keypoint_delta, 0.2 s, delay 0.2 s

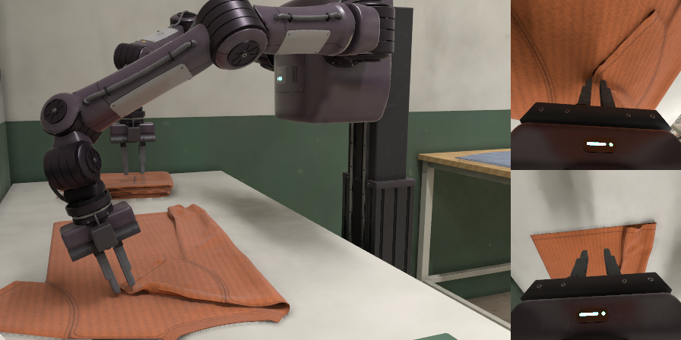R -316 209 1261, 0 100 0, 94 0 34, 30. L -221 314 768, 28 95 14, 86 -31 40, 14. Base. Camera 341, 0 16 99, 100 0 0

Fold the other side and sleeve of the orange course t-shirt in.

R499500500 L482499495499500498499500498 B500500500
